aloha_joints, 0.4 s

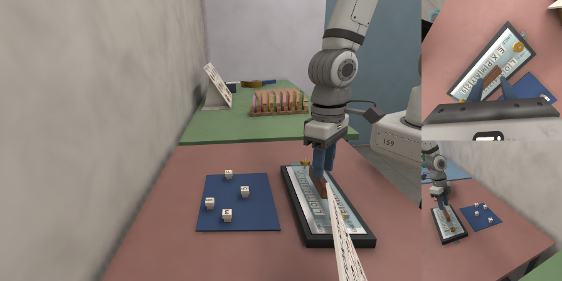R joints 1 23 136 1 20 65, 418 -6 105, 1 0 -100, 92 40 1, 38. Torso joints 540. Base. Camera 801 394 397, -27 -89 -37, -94 32 -9
[0.020, 0.408, 2.380, 0.010, 0.347, 1.133, 0.35, 0.540, 0.000, 0.000, 0.000]

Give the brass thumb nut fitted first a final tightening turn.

[0.155, 0.385, 2.428, 0.001, 0.324, 0.290, 0.35, 0.540, 0.000, 0.000, 0.000]
